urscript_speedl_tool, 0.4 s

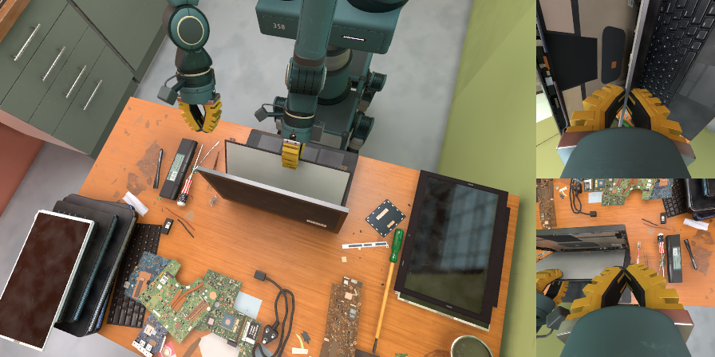R -223 533 308, -11 85 -52, -98 0 21, 0. L -39 637 254, -21 76 -61, 24 65 72, 2. Camera 1590, -14 94 31, 99 15 0

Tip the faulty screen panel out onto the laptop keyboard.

speedl(in_tool([0.002, -0.047, 0.086, 0.00, 0.00, 0.00]), a=5) # right
rq_move(255) # right
speedl(in_tool([0.001, 0.037, 0.000, 0.11, 0.00, 0.00]), a=5) # left
rq_move(255) # left
